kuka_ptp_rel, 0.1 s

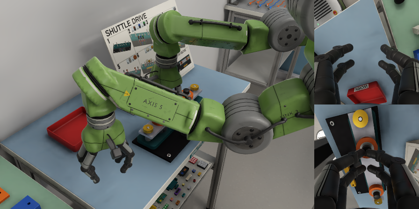R joints -41 -6 82 23 42 -122 93, 429 107 979, 0 1 -100, 98 -18 0, 0, tips 19 -10 145, 18 5 144, -18 8 145, -18 -9 145. L joints 29 -21 65 67 57 -144 -90, 414 379 965, 0 -1 -100, 48 88 -1, 52, tips 19 34 147, 18 -34 147, -18 -34 147, -18 34 147. Torso joints 808. Base. Camera 37 727 1530, 45 -67 -59, -82 -57 2

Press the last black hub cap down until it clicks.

R: PTP_REL {A1 0.01, A2 -0.05, A3 0.04, A4 0.02, A5 0.01, A6 -0.01, A7 0.00}
R: GRIP(11.6)
R: SET_thumb({thumb_x 0.0, thumb_y -1.7, thumb_z 0.1})
R: SET_index({index_x 0.0, index_y 2.9, index_z -0.2})
R: SET_middle({middle_x 0.0, middle_y 1.5, middle_z -0.1})
R: SET_ring({ring_x 0.0, ring_y -1.4, ring_z 0.0})
L: GRIP(52.9)
